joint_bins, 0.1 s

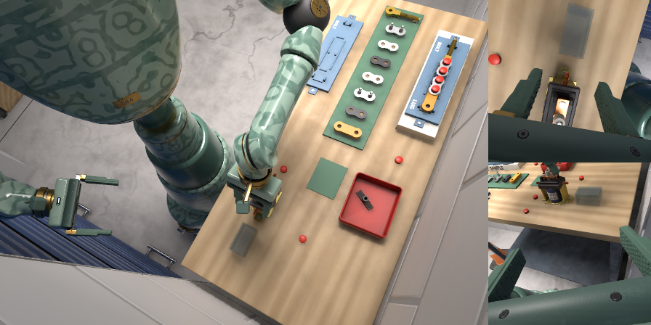R joints -20 41 -15 114 -98 46 -86, 297 -158 179, 38 82 -42, 90 -43 -3, 110. L joints 40 37 -67 95 -150 75 -22, 434 149 129, 19 -25 -95, -80 -60 0, 62. Torso joints 577. Base. Camera 655 156 925, -38 2 -92, 41 90 -15

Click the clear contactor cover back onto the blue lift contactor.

128 128 128 128 128 128 128 255 130 115 127 111 128 124 125 144 128 128 128 128
